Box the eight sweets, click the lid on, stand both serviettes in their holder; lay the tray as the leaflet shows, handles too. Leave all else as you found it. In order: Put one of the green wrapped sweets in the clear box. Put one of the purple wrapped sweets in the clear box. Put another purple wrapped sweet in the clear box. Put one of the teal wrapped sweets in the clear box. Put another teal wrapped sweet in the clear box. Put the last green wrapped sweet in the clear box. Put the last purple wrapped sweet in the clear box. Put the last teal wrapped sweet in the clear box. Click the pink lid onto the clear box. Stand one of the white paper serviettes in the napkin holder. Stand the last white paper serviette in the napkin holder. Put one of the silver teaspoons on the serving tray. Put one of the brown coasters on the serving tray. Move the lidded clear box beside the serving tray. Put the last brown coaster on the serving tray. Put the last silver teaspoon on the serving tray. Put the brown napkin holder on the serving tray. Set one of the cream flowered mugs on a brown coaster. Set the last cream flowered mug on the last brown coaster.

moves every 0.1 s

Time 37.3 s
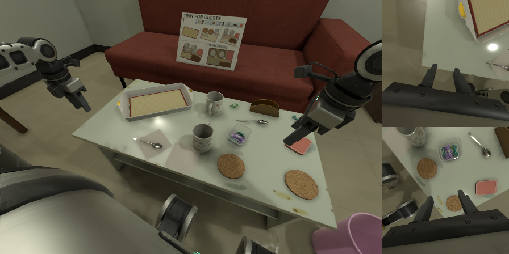C547 R565581316487599511566500575059e606552252 L389598362501600502595499468041e380533290 E528548

L437500506498477501500
L448500505499481501503
L462500503499486501500
L480500502500492501500
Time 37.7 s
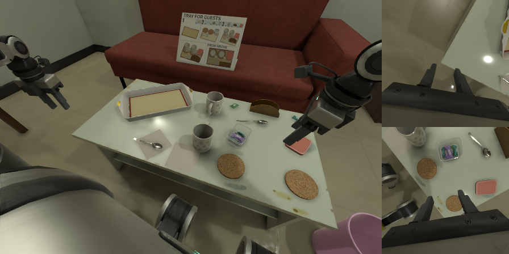C547 R565581316487599511566500575059e606551252 L369598364501600500600499494044e382532293 E528548

hold
L500500501
hold
hold
B500500496
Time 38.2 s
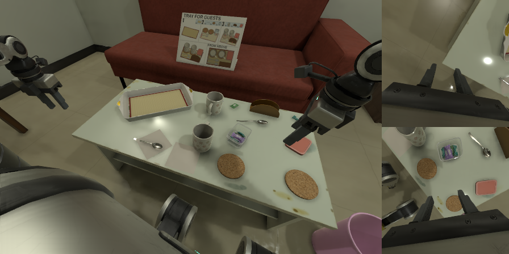C547 R565581316487599511566500575059e606551252 L368598364500600500600500495044e382532293 E528548

B500500487
B500500478
L501500501 B500500469
R501500500 B500500461
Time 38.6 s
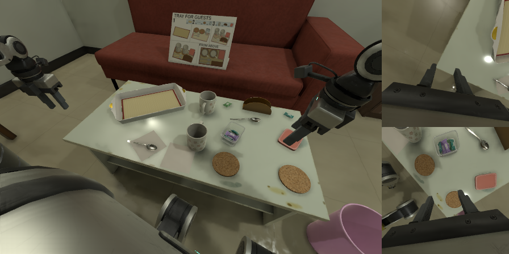C547 R565581316487599511566500575059e606551252 L369598364500600501600500495044e382532293 E528548

B500500453
L501500500 B500500447
R500500499 B500500440
B500500434
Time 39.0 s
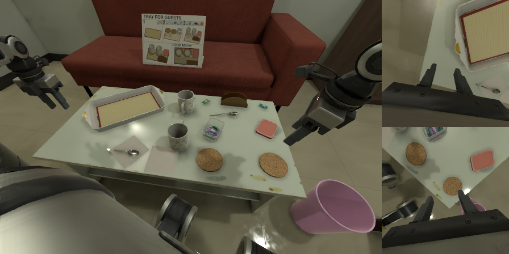C547 R566581316487599511566500575059e607551251 L369598364500600500600500495044e382533294 E528548

B500500429
L500500501 B500500426
R501500500 B500500423
B500500421
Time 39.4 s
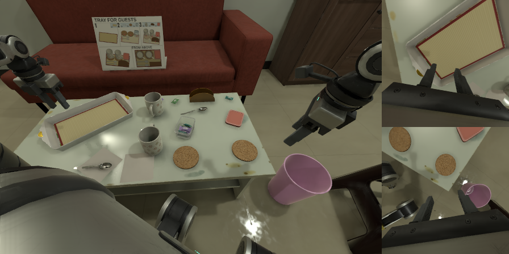C547 R566581316487599511566500575059e607552251 L369598364500600500600500495044e382533294 E528548

B500500420
B500500420
B500500422
B500500424
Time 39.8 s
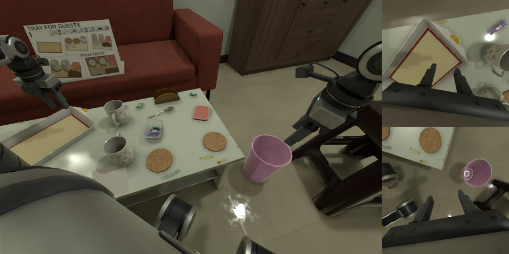C547 R566581316487599511566500575059e607552251 L369598364500600500600500495044e382533294 E528548

B500500427
B500500431
B500500436
B500500442
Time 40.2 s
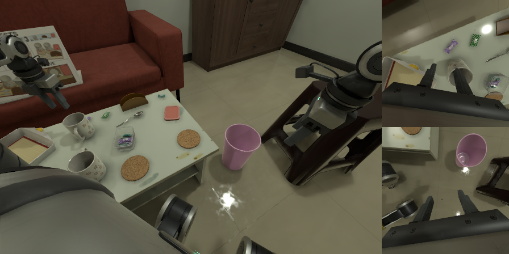C547 R566581316487599511566500575059e607552251 L369598364500600500600500495044e382533294 E528548

R499500500 L500500499 B500500449
B500500456
L499500499 B500500464
R500500501 B500500473
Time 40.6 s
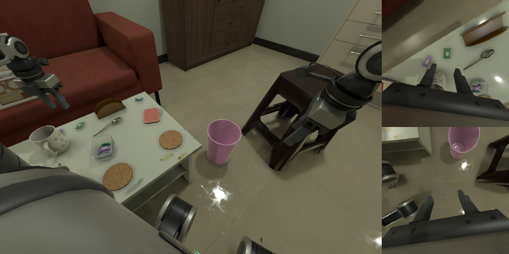C547 R565581316487599511566500575059e607552251 L369598364500600500600500495044e382532293 E528548

L499500500 B500500482
L499500500 B500500490
R499500500 L499500499
hold
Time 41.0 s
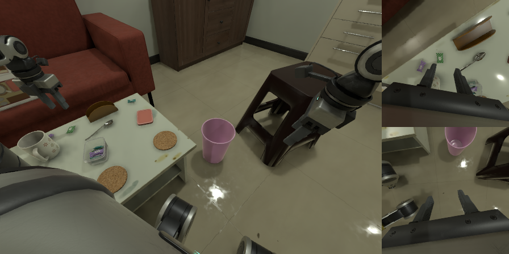C547 R565581316487599511566500575059e606552252 L368598364500600500600500495044e382532293 E528548

L500500500
hold
hold
L497517498500495500500
L493535495500489500500
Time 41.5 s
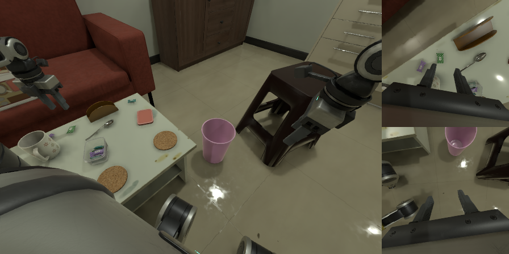C547 R565581316487599511566500575059e606552252 L368601364500600501600500498044e382533294 E528548

L492546494500487500500
L492549494500486500500
L493544495500489500500
L495534497500493500500
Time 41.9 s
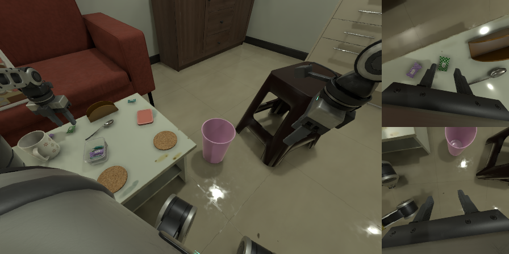C547 R565581316487599511566500575059e606551252 L365621361500600500599500517044e385535299 E528548

L498522499
L499512500500499500478
L500505500
hold
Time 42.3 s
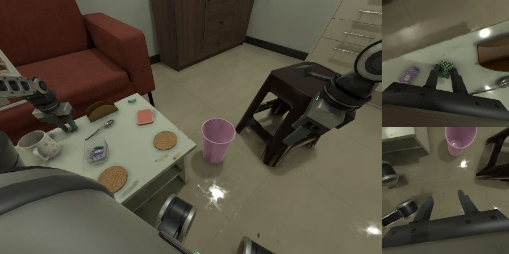C547 R565581316487599511566500575059e606552252 L364628361500600500598500520026e387537302 E528548

hold
L501498499
L503486498500497500495
L507474495499492500500
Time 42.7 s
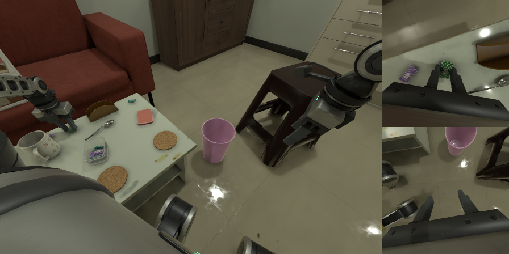C547 R565581316487599511566500575059e606552252 L365625360500600500598500522026e386535300 E528548

L518472485498479499500
L530476477497466498500
L537481472496458497500e486493468
L541488469496453496500e489496469
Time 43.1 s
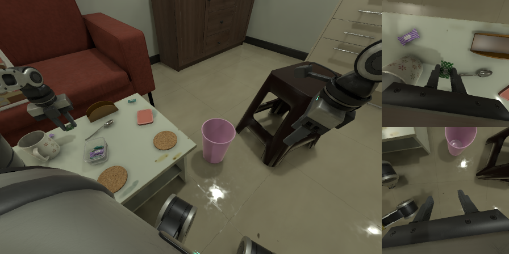C547 R565581316487599511566500575059e606552252 L376614352502600497578500562026e379531287 E528548

L543493468496451495500
L544494469497450494500
L544494469498450494500
L543494470499451494500
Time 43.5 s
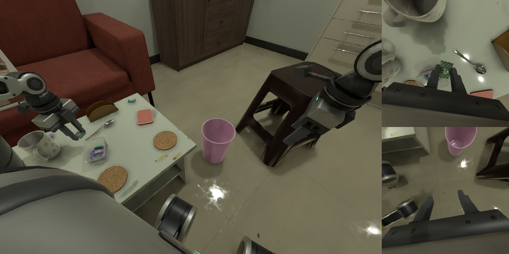C547 R565581316487599511566500575059e606552252 L395611338511599499515499599026e376527273 E528548

L537495474499458494500e498493475
L529496480500467495500e499496479
L518498488500479497500e500498488
L507500495
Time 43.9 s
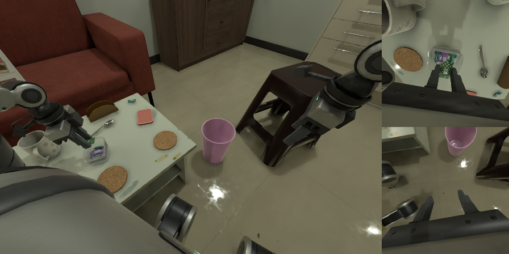C547 R565581316487599511566500575059e606551252 L408609329516599506465500594026e376525264 E528548

hold
hold
L497506507500499500500
L495513513
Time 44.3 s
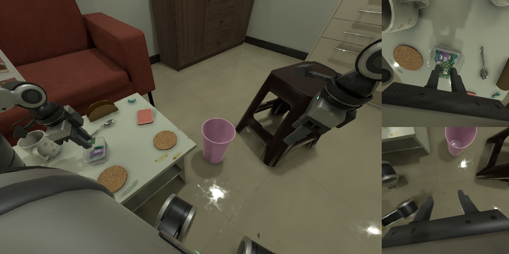C547 R565580316487599511566500575059e606551252 L408609329516598506464500593026e376525266 E528548

L497521510
L499525503
L500520500
L500512500500500500510
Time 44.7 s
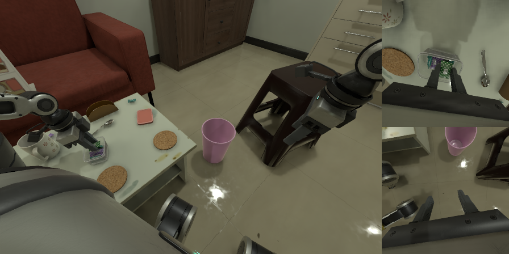C547 R565580316487599511566500575059e606551252 L407619333516598506464500593026e376526272 E528548

L499506500500500501507
hold
L500500499500500500500
L500497500
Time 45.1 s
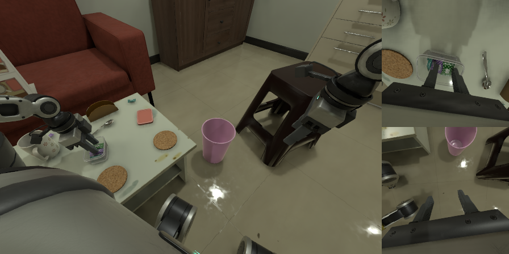C547 R565580316487599511566500575059e606551252 L407621333516599506464500593033e376527273 E528548

L498485499
L493472499500501500504e498497482
L478464502500506501500e498498479
L463461507499511503510e499499485
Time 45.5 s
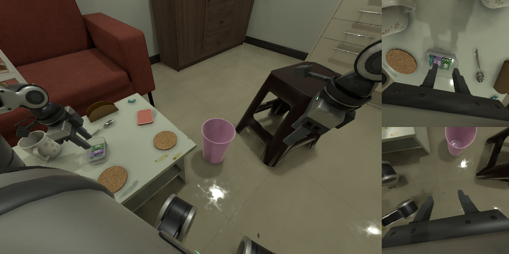C547 R565581316487599511566500575059e606552252 L402611333515599506467499594037e375526266 E528548

L452467511499516504500
L445476513499519504507
L441481515499520505500
L441484516499520506507
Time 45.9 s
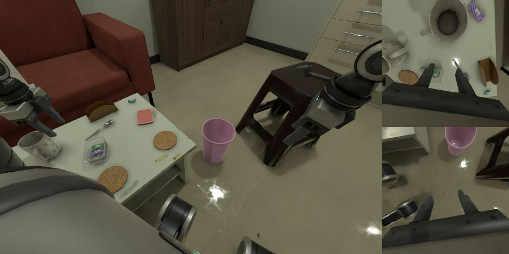C547 R565581316487599511566500575059e606552252 L379598338510599501493500600051e376526268 E528548

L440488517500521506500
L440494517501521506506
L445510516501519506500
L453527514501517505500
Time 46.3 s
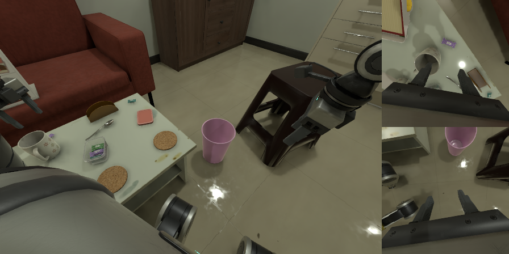C547 R565581316487599511566500575059e606552252 L353596345503600499523500597064e377528279 E528548

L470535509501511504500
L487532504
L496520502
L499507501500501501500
